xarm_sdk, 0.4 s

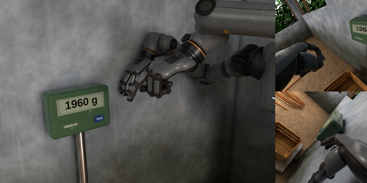R 384 -497 797, 0 0 -100, 100 0 0, 96, tips 17 -13 122, 29 106 124, 6 107 125, -18 107 121. L 578 -170 868, 9 -24 -97, -97 19 -13, 0, tips 36 -78 94, 30 -110 120, 6 -40 65, -13 -37 59. Camera 986 309 1055, -58 -78 -25, -80 60 -2
right.set_servo_cartesian([383.9, -496.8, 796.6, -180.0, 0.0, 90.0])
right.set_gripper_position(850)
right.move_thumb(16.8, -12.7, 121.9)
right.move_index(29.1, 105.9, 123.5)
right.move_middle(5.6, 107.0, 124.6)
right.move_ring(-18.0, 106.8, 121.1)
left.set_servo_cartesian([577.9, -169.6, 867.7, -172.1, -12.4, -102.9])
left.set_gripper_position(0)
left.move_thumb(35.5, -77.5, 94.2)
left.move_index(29.6, -110.3, 120.2)
left.move_middle(5.6, -40.1, 64.8)
left.move_ring(-13.0, -37.4, 59.3)

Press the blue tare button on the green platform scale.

right.set_servo_cartesian([383.9, -496.9, 796.5, -180.0, 0.0, 90.0])
left.set_servo_cartesian([565.8, -230.0, 789.8, -162.4, -22.1, -116.5])
left.move_thumb(35.7, -77.5, 93.9)
left.move_index(29.3, -110.2, 120.2)
left.move_middle(5.6, -40.1, 64.7)
left.move_ring(-13.1, -37.4, 59.3)
